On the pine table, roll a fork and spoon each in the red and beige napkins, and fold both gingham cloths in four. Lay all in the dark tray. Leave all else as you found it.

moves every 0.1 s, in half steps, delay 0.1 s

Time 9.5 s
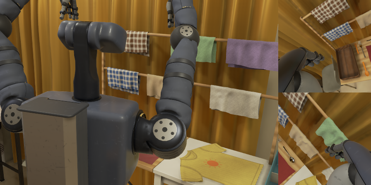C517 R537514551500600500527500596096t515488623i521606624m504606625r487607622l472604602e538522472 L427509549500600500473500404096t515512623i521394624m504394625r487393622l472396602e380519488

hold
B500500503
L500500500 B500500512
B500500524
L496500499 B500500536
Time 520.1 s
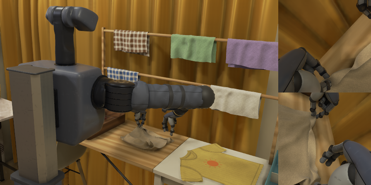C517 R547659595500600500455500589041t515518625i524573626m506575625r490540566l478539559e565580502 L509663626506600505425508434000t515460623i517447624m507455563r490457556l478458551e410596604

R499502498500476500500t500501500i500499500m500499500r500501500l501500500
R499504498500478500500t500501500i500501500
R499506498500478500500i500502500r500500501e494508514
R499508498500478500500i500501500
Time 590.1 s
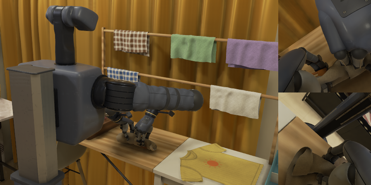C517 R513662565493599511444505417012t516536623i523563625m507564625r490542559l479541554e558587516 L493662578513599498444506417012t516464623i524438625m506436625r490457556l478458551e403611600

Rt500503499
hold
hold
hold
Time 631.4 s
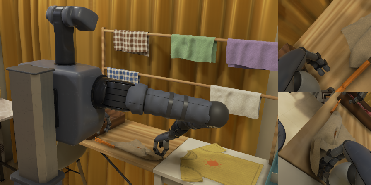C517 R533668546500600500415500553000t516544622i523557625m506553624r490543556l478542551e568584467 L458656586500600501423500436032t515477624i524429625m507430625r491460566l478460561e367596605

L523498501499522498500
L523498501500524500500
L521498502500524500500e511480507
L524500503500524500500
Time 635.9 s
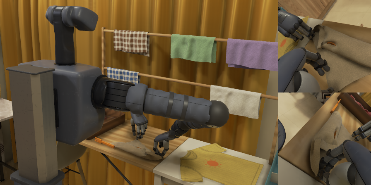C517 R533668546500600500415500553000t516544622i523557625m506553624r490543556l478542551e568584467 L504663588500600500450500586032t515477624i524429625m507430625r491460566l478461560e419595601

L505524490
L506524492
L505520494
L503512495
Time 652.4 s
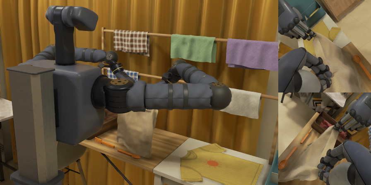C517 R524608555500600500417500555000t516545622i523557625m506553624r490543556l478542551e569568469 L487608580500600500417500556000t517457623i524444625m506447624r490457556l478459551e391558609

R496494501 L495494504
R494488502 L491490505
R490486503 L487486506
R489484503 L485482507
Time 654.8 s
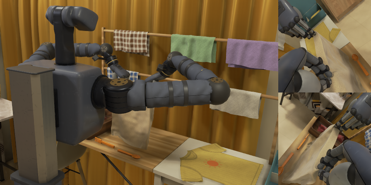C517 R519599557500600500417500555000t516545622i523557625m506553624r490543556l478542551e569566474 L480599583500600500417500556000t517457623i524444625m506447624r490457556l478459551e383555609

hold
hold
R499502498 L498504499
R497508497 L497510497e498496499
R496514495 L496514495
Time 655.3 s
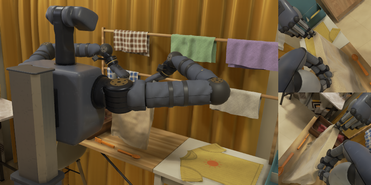C517 R518600557500600500417500555000t516545622i523557625m506553624r490543556l478542551e569566474 L480600583500600500417500556000t517457623i524444625m506447624r490457556l478459551e383556609

R496518495e500496492 L496516495
R496520495e500496492 L496520495
R497520497e502506491 L497522497
R501522502502500499500 L499524502
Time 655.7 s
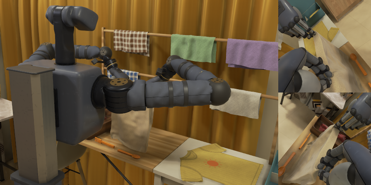C517 R518604555500600500417500555000t516545622i523557625m506553624r490543556l478542551e569566473 L479604582500600500417500556000t517457623i524444625m506447624r490457556l478459551e382556609

R506522507 L504522507502500499500
R510522512503500497500 L510522514503500497500
R512524517 L512524517503500497500
R512526519503500497500 L512524519505500496500
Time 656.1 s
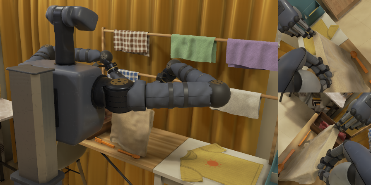C517 R519609557501600502417500555000t516545622i523557625m506553624r490543556l478542551e569567473 L480609584501600502417500556000t517457623i524444625m506447624r490457556l478459551e383559609

R513526521505500496500 L513526521505500496500
R515526521505500496500 L515528521505498496500
R515528523505500496500 L515528521505500496500
R515530523507500496500 L515530523505500496500
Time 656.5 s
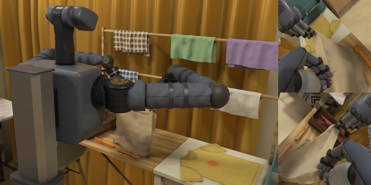C517 R522615562504600505417500555000t516545622i523557625m506553624r490543556l478542551e569569475 L483615589504600505417500555000t517457623i524444625m506447624r490457556l478459551e384562610

R516532524507500496500 L516530524505500496500
R516532526505500496500 L516532526507500496500e511508501
R518532526505500496500 L519534528507500496500
R518534526507500496500 L519534528507500496500
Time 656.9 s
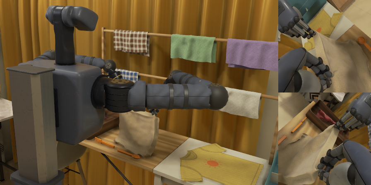C517 R526622568507599509417500555000t516545622i523557625m506553624r490543556l478542551e570572478 L487622595507599510417500556000t517457623i524444625m506447624r490457556l478459551e387565610

R519536528507500496500 L519534528507500496500
R519534530507500496500 L517534528507500496500
R519534530507500496500e499508517 L519536528507500496500
R519536528507500496500e499504517 L519536530507500496500
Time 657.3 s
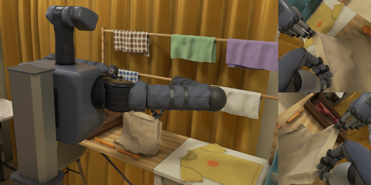C517 R531630575509599514417500555000t516545622i523557625m506553624r490543556l478542551e569574481 L492630601510598515417500556000t517457623i524444625m506447624r490457556l478459551e390570610

R519536528507500496500 L519536530505500496500
R519532528507500496500 L519534528507500494500
R519532528507500496500 L519532528507500494500
R519534528507502496500 L517534528507500496500
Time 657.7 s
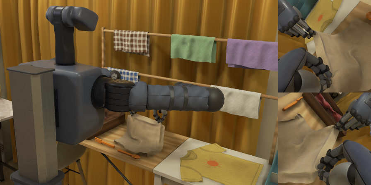C517 R535638581512597519417500555000t516545622i523557625m506553624r490543556l478542551e569577485 L496638608513597519417500556000t517457623i524444625m506447624r490457556l478459551e394575610

R519536528507500494500 L518534526507500496500
R519536528507500494500 L519536528507500496500e520520496
R519536528509500495500 L517536530509498495500e520520496
R519538528509500495500 L519538530508500493500e517524495
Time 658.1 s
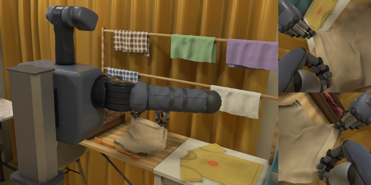C517 R539646588516596524417500556000t516545622i523557625m506553624r490543556l478542551e568580490 L501645614516596524417500556000t517457623i524444625m506447624r490457556l478459551e397581610

R519538530508500493500 L519538530508500493500
R519536530508500493500 L519538528509500495500
R519536528507500496500 L519536530507500496500
R518534526507500496500 L519536528507500496500
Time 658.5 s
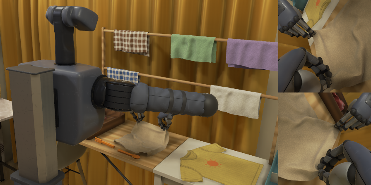C517 R544654595520593530417500555000t516545622i523557625m506553624r490543556l478542551e567585494 L505654621520593530417500556000t517457623i524444625m506447624r490457556l478459551e402586608

R518532526507500496500 L516532526507500494500
R518532524505500496500 L516528524507500494500
R516528524505500496500 L515528523
R513522523 L515524521504500499500
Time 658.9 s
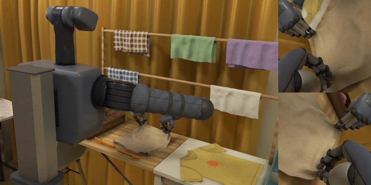C517 R548661601522592534417500555000t516545622i523557625m506553624r490543556l478542551e565591498 L509661627523591534417500556000t517457623i524444625m506447624r490457556l478459551e406594606

R512520519 L512520519
R512518517502500499500 L512518517
R511516515 L512516517
R510514514e493504517 L511514515
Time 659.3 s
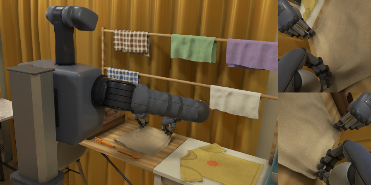C517 R551666605523591535417500555000t516545622i523557625m506553624r490543556l478542551e562595502 L512666631523591535417500556000t517457623i524444625m506447624r490457556l478459551e411598603

R508512514e493502517 L508512514
R507508510e493506512 L507508510
R504506507 L504506507
hold
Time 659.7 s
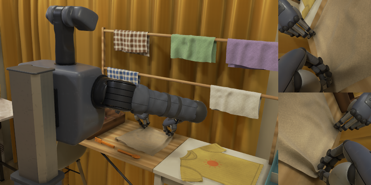C517 R553668608523591535417500555000t516545622i523557625m506553623r490543556l478542551e561596506 L514668634523591535417500556000t517457623i523444625m506447624r490457556l478459551e416601600

hold
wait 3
R500502500 L500502500
R500504500 L500506500
R500506500 L500508500
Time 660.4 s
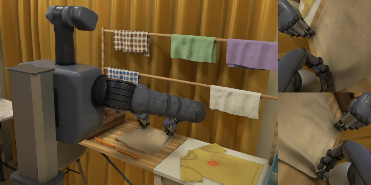C517 R553669608523591535417500555000t516545622i523557625m506553623r490543556l478542551e560597506 L514668634523591535417500556000t517457623i523444625m506447624r490457556l478459551e417601600

R502506499 L498506501t500489496m499505498
R504506499t500503499i499498499m500501500r500499502l500499501 L499506502t500496498i499502499m500500499r500501502l500501501
Rt499489501i500507500m500510501r500499503l500499503 L497506503500500500500t499509501i500493500m500490501r500503504l501502506
R506508498500500500500t499480502i501513500m500517501r500498508l501497506 L495506504499500498500t499519501i501488500m501483501r500501506l501502505
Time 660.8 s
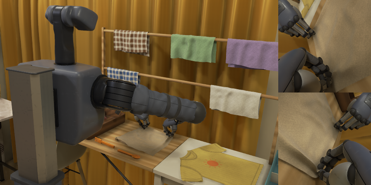C517 R553669608523591535417499555000t516545622i523557625m506553624r490543556l478541551e560597506 L514669634524591535417500556000t517457623i523445625m506447624r490457556l478459551e417601599

R507506496t499478502i501514501m500516502r500498507l501498507 L495506506t498521502i501485501m500483502r500501504
R505504496501500502500t500486501i501514501 L495504504498500499500t499514501i501485501m500490501r500500503l500500502
R505506496i501511502m500503501r500499503 L494506502498500499500t500505500i500487501r500500502l500500502
R507506496501500502500t500499500i501509501 L495506504t500501500i500490501r500500502
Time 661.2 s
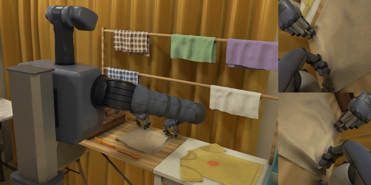C517 R554669607522591536417498555030t515524624i523567624m506570625r490540564l479539558e560598505 L513669635525591535417502556030t515476624i523433625m506430625r490459562l479461556e416602599

R505506496502500501500l500500501 L495506504499500498500i501492501r500500502l500500502
R505506496501500502500i501506501 L495506504497500497500i501494501r500500502
R505506496501500502500 L495506504i501496501
R505506496501500502500 L495504504i501498501r500501501l501500501
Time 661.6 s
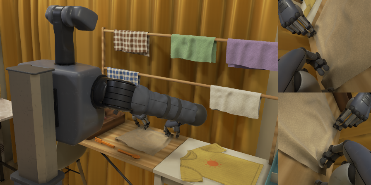C517 R555669606521590537417496556034t515523624i524573625m506571626r490540566l479539560e560599504 L512669636527590533417504556035t515477624i523426625m506429625r490459564l478461559e414603600

R505506496i501502501 L496506501500500500500i501500501r500501501
Ri501500500 L496506501i501502500
R503506497i500498500 L496504501i501503500
R501498498i500497500 L496496501499500502500i501504500
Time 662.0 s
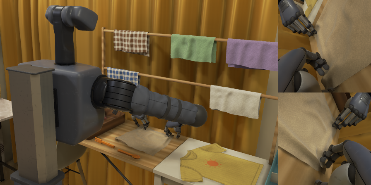C517 R556669606520590538417495556035t515523624i524576626m506571626r490540566l479539560e560599503 L511669637528590533417505556036t515477624i524424626m506429625r490460566l479461560e414604600

R500486494496500499500i500495500 L496486499499500504500i501505500
R498470494493500498500i500496500 L497470497498500507500i500504500e493468512
R496460495491500498500 L496460493498500509500
R494464495491500498500 L496464493498500507500
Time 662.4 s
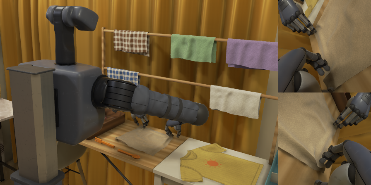C517 R556666605520591535417497556033t515523624i524572626m506571626r490540566l479539560e562597503 L510666636525591532417503555033t515477624i525429626m506429625r490460566l479461560e413600602

R494476495 L496476495499500504500
R499488498498500499500 L498488499499500504500
hold
hold
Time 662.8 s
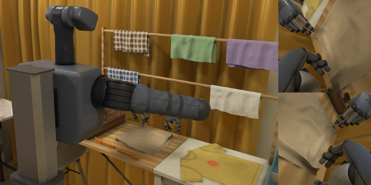C517 R556661604521593531417500556033t515523624i524571626m506571626r490540566l479539560e563593503 L509660635521593532417500555033t515477624i524430626m506429625r490460566l479461560e412595603

hold
R497498497500502500500t500499500i500498499m500499499 L497498497500498500500i499501500
R494494493499504502500t500504500i499496499m500497499l500500499 L494496493500496500500t500499500m500501500
R490492488497508503500t500501501i500499500m500499500l501500500 L488492489498492501500
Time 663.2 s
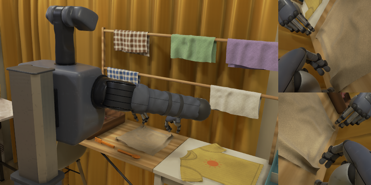C517 R555661604521593531417500556032t515523624i524570626m506570626r490540566l479539560e563592502 L509660635520593531416500555033t515477624i524430626m506429625r490460566l479461560e412595604

R485490484497512503500t500505499i500497499m500497499r500500499l500500499e510476484 L485490484496486501500
R479488479497516503500t500499500i500501500m500501500r500501500l500501500 L479486479494482502500t500499500
R475484474495518504500 L474486475495480504500
R472484471495520506500r500500501l500500501 L471484473493476504500e469454516
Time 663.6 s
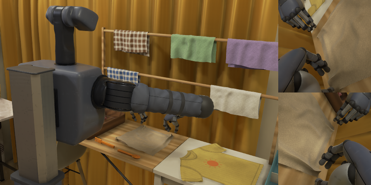C517 R552658600522594527423500563026t515526624i524567625m506568625r490540565l479539559e565588499 L506658632516594531411500546031t515476624i523431626m506430625r490460566l479461560e405591606

R474482468495522506500t500499500 L470482469492474502500e469446514
R471482465493524506500 L467482466492472502500
R468484464494526508500 L464484465490470503500
R468486464494526508500 L462484465490470503500
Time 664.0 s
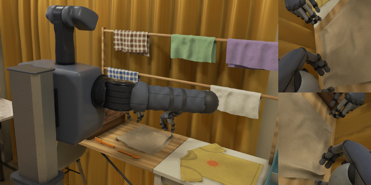C517 R546655593522596519434500575030t515524624i523569625m506569625r490540566l478539560e567581494 L498655625508595529404500528031t515476624i523431626m506430625r490460566l479461560e398580609

R468484464494526508500 L464486465490470501500
R468486464494526508500 L465488467490470501500e471480502
R470490463494526508500 L465490469490472501500e471488502
R471492467496524507500 L470492469490472501500
